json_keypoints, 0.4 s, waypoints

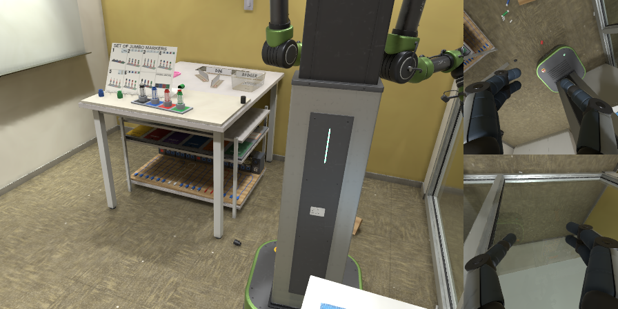R 243 -519 954, 17 -40 -90, 98 0 19, 80, tips 0 -49 146, 12 48 147, -12 48 147. L 377 -11 958, 0 0 -100, -70 -71 0, 62, tips 0 40 146, 12 -39 146, -12 -39 147. Base. Camera -1214 39 1437, 87 21 -45, 25 -97 2
{"right": {"points": [222.5, -471.6, 1062.3, 194.1, -519.2, 944.7, 292.2, -519.5, 963.6], "thumb": [0.0, -49.1, 146.0], "index": [11.5, 47.9, 146.9], "middle": [-11.5, 47.9, 146.9]}, "left": {"points": [377.4, -11.7, 1078.1, 348.2, -40.5, 958.0, 406.2, 18.1, 958.2], "thumb": [0.0, 40.5, 145.8], "index": [11.5, -39.0, 146.2], "middle": [-11.5, -39.3, 146.8]}, "base": [0.0, 0.0, 0.000]}

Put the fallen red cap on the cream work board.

{"right": {"points": [222.6, -470.6, 1062.6, 194.2, -518.5, 945.1, 292.5, -518.7, 964.0], "thumb": [0.0, -49.4, 146.0], "index": [11.5, 48.3, 146.9], "middle": [-11.5, 48.3, 146.9]}, "left": {"points": [377.6, -10.8, 1078.0, 348.3, -39.8, 958.0, 406.4, 18.9, 958.1], "thumb": [0.0, 40.4, 145.8], "index": [11.5, -39.3, 146.3], "middle": [-11.5, -39.2, 146.9]}, "base": [1.6, -15.0, 0.013]}
